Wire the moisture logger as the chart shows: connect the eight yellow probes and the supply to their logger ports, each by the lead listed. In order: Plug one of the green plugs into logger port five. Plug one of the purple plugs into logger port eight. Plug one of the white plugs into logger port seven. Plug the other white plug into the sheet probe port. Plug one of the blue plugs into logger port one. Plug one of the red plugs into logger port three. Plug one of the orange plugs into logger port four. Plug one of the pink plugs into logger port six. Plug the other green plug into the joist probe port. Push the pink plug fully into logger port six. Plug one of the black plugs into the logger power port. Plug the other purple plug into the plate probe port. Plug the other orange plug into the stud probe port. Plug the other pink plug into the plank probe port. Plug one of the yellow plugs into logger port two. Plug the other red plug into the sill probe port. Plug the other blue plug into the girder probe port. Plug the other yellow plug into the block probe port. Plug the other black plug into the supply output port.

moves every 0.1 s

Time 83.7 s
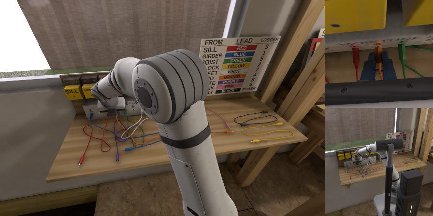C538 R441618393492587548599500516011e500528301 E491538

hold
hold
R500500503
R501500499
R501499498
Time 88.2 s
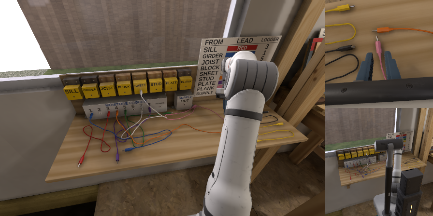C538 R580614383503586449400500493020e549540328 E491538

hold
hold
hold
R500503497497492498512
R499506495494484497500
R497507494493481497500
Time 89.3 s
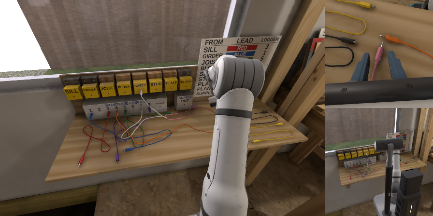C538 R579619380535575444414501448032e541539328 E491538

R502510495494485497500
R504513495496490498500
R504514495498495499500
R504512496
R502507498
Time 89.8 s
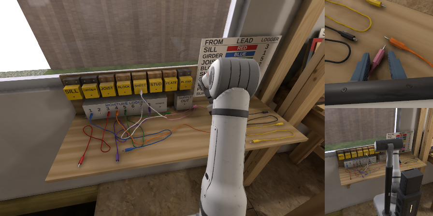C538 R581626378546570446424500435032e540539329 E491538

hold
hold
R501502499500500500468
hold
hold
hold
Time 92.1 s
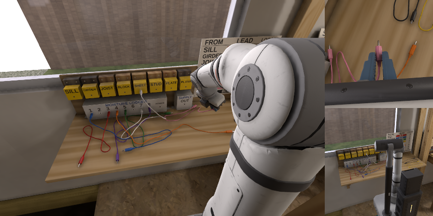C538 R559604383543584534562499422011e530518278 E491538

R468494498496459504500
R467496498497459503500
R467497498498459501500
R468498496500459500500
R467498496500461501500
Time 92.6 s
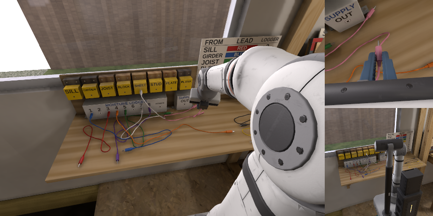C538 R542602382508586550599499486011e529518266 E491538

R458499494500472501500
R448501492499483501500
R440504490499492500500
R438507490
R436509491
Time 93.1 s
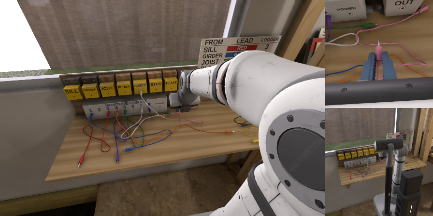C538 R514603378493587550599499515011e530518263 E491538

R437511493
R437514495503500502500
R437515498508500502500
R440517502510500503500
R442520507511500503500
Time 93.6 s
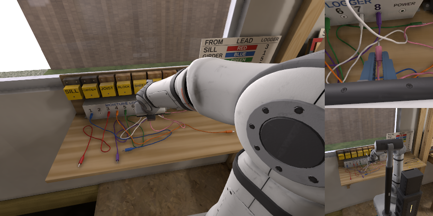C538 R482609377492581558599499516011e527518272 E491538

R450522513510500503500
R459522518509500502500
R473518523507500502500
R486511524505500502500
R496504517503500501500
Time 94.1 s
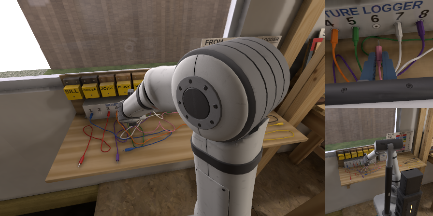C538 R463619386489572569599500516011e515521287 E491538

hold
R500500501501501500500
hold
hold
R498496506
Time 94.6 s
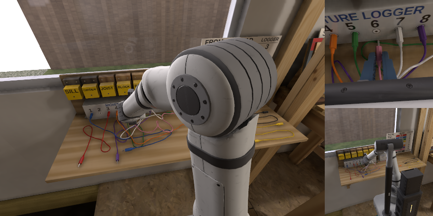C538 R463619388489571570599500516011e514521288 E491538

R497494511
R497496511
R499498507
R499499506
R499499505
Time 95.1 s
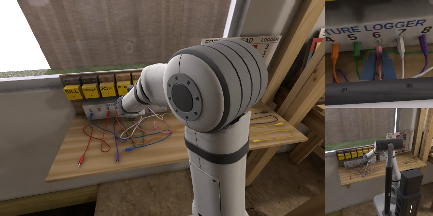C538 R462618392489571570599500516011e513522291 E491538

R500500504
hold
hold
R500500506
R499501510
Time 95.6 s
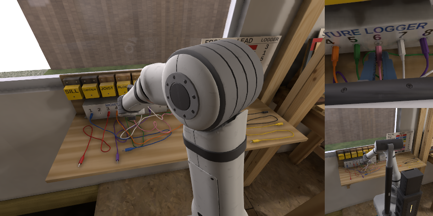C538 R461618394489571570599500516011e512522291 E491538

R498502513
R498501514
R498501514
hold
hold
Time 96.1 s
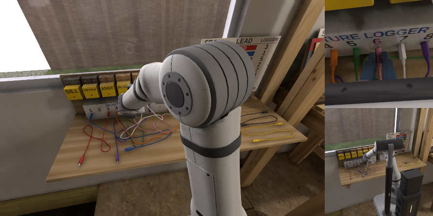C538 R461618396489572569599500516011e511523294 E491538

R499499504
R500498500
R500498499
hold
hold
R500498499501500500510
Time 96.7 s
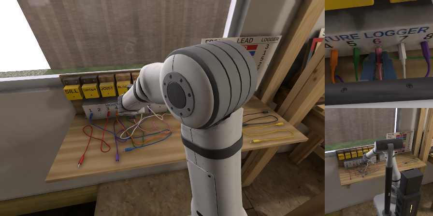C538 R461618395489571570599500516011e512522292 E491538

R500498499501500500509
hold
hold
R502497495
R504492486
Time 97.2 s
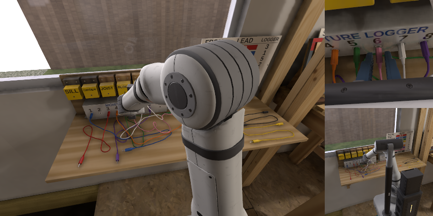C538 R462617394489570570599499516020e512522291 E491538

R507487475
R510485467
R517484462498500500500
R525484462496500500500
R534486470494500499500
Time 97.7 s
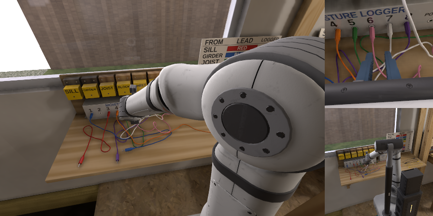C538 R469609377489572569599500516020e524518275 E491538

R543489484492500499500
R548492497491500498500
R551494504491500498500
R549496511491500498500
R548497517491500499500
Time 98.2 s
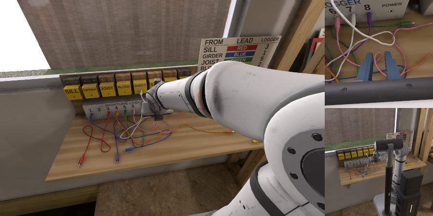C538 R494605375491582557599500516020e531518264 E491538

R538501526492500498500
R524504536495501498500
R511507539497501499500
R503507534
R500504522
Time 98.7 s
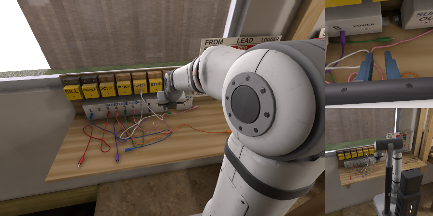C538 R505607391492587549599500516020e527518279 E491538

R499502510
hold
hold
R496509507506500501480
R493517513512500502500
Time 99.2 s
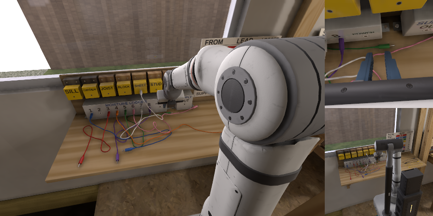C538 R504609395492585552599500516020e526519283 E491538

R493516513512500501500
R495510508508500501500
R497508506506500501500
R497508507506500501500
R498508507506501501500
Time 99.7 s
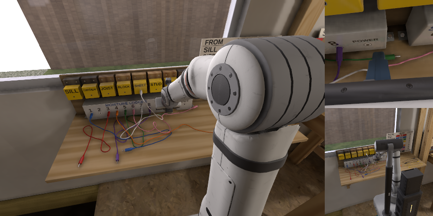C538 R502616400490576565599499516000e525520287 E491538

R497508506506500501500
R496509504504499501500
R497509503
R498509504
R499509504501501500500
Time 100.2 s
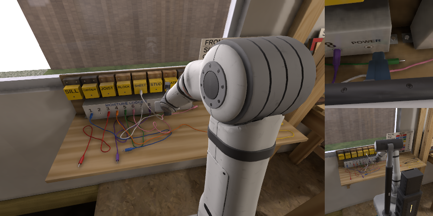C538 R500621403489572568599500516000e524521291 E491538

R499509503502501500500e498504507
R499510501
R499515502
R499519500
R499510496
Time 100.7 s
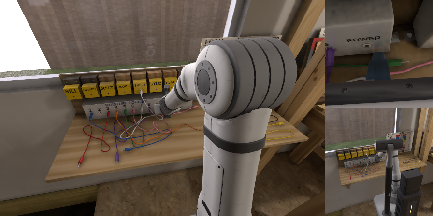C538 R500625404490571569599499515000e523522295 E491538

R501502494
R501501495499499501500
hold
R501501499499500500500
hold
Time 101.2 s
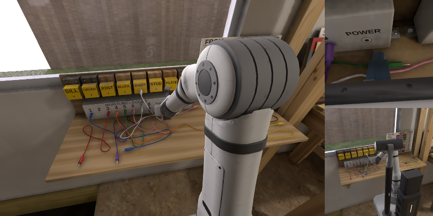C538 R500625402488571569599500516000e523521294 E491538

hold
hold
R501500499499502499500
R502500498499504499500
R503500496498506499500
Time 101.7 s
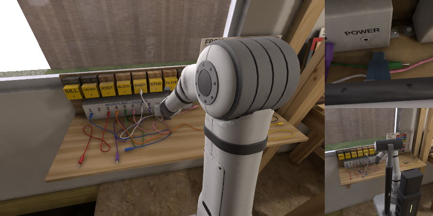C538 R501625402491572569599500513000e523521294 E491538

R503500494496508499500
R505500493495508499500
R505502490493507499500
R507503487491506500500
R507503484489505500500
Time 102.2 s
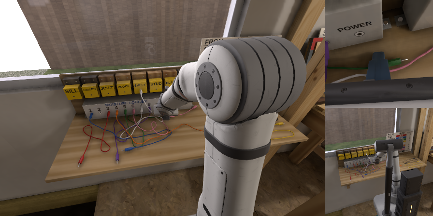C538 R503625397500578562600499501000e523521291 E491538

R509502481488505500500
R509500478488505500500
R509496477492504500500
R508492479497503500500
R505484486500503500500
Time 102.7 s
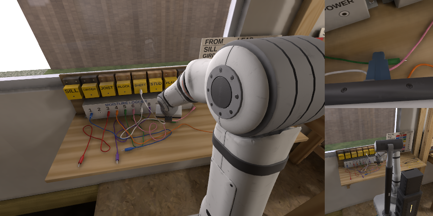C538 R507624386504587549600499493000e525519284 E491538

R502478493
R500475499500502500500
R500477500500502500500
R500486501
R501495500
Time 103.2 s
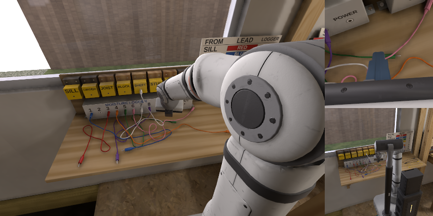C538 R507613385506587550599499490000e527518277 E491538

hold
hold
R509499504500508500520
R518499507500515500500
R522499508500518501500
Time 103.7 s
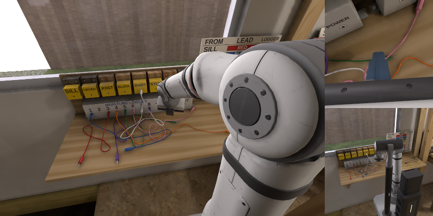C538 R511612386511587549598499479000e527518278 E491538

R522499507500518500500
R522500508500518500500
R521501508500518500500
R520505508500519500500
R518508509500518500500
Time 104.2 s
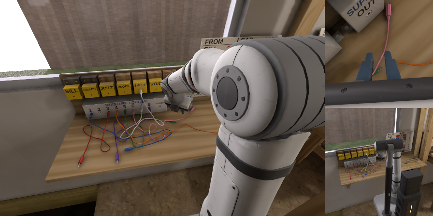C538 R523613390526587542585500448020e525519285 E491538

R516513510500518500500
R515515510500516500500
R513520509500510499500
R511522509
R507520506
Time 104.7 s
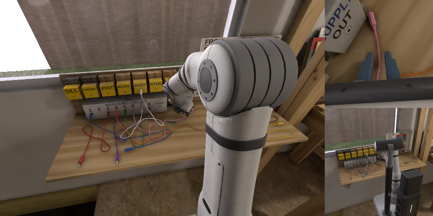C538 R530622395535587536572500430020e524522297 E491538

R505515504
R502508502
hold
R501501501
hold
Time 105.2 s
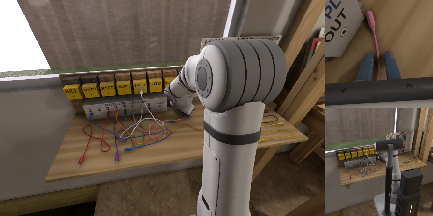C538 R532626396535587536572500430020e524523299 E491538

R500500500
hold
hold
R500500499500500500480
hold
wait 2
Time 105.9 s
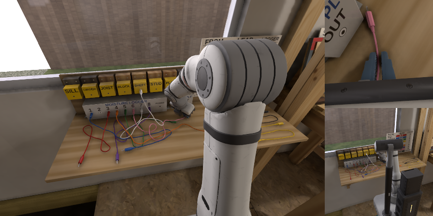C538 R532626396535587536572500430004e524523299 E491538

hold
hold
R500497499
R502488495
R505482486500502500500
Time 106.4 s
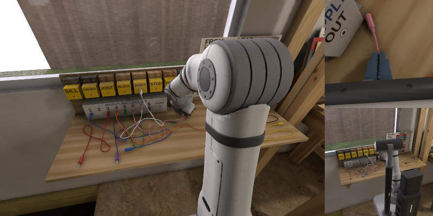C538 R532623395535587536572500430001e524522297 E491538

R511483475500509500500
R515491468499515500500
R517500465499518500500
R516508468500517500500
R512514477500514500500
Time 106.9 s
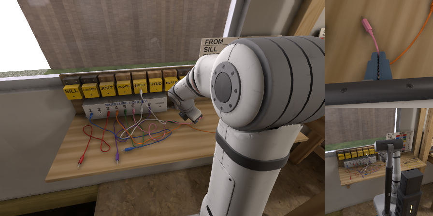C538 R540622378543587526551500414001e526519287 E491538

R507515487499510500500
R502509495
R500503498
R500500499
hold
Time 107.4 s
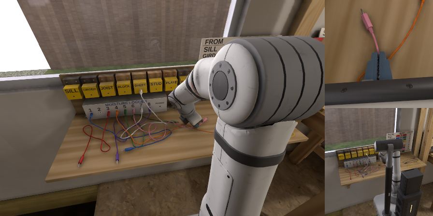C538 R541625376544587522545500411001e526520288 E491538

R501499499500501500500
R502497490500506499500
R504495479500511499500
R505497474500514500500
R505501474500514500500
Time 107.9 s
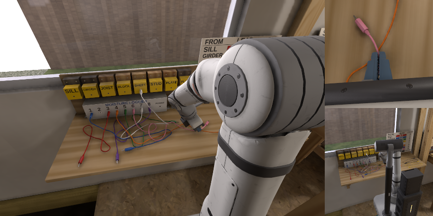C538 R542624368548587515530500405001e527519285 E491538

R504503483500510500500
hold
hold
hold
hold
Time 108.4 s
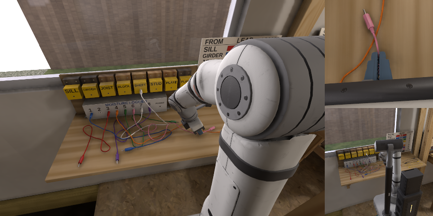C538 R543624365549586512524500403001e527519283 E491538

hold
R500500500500500500518
hold
hold
hold
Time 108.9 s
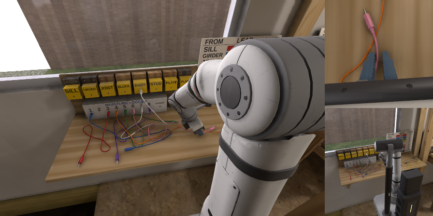C538 R543625365549586512524500403017e527519283 E491538

hold
hold
R498495500
R493485501
R485477504
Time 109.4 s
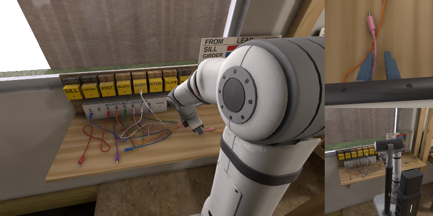C538 R541620365549586512524500403019e527519282 E491538

R475474510
R467477516
R460484521500501500500
R459492523500502500500
R460500524
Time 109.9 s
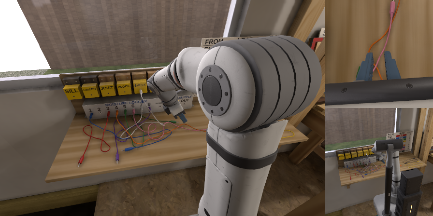C538 R522612375549586511523500403019e522520288 E491538

R465504522500501500500
R472505518500501500500
R482504513
R492502506
hold
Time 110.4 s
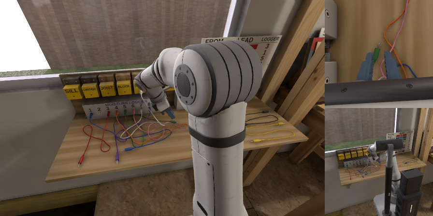C538 R512614382549586511522500402019e516523298 E491538

hold
hold
hold
R499510503500497500510
R499520505500494500500
R501525506500493500500
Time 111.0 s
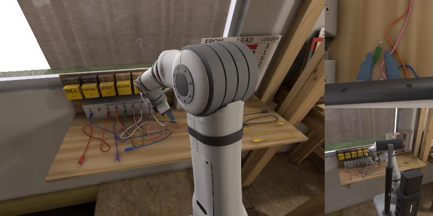C538 R511618383549586513526500403019e515524300 E491538

R504523505500494500500
R505518504
R505513502
R503506501
hold
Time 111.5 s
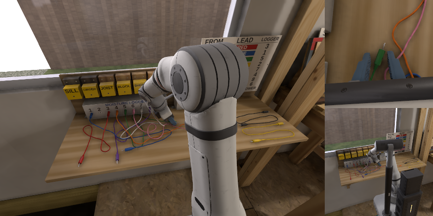C538 R513626385548586516531500405029e515525303 E491538

hold
hold
hold
R501501500500499500471
hold
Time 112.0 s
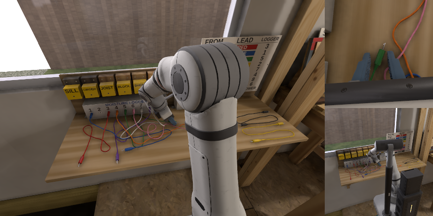C538 R513626385548586516532500405029e515525303 E491538

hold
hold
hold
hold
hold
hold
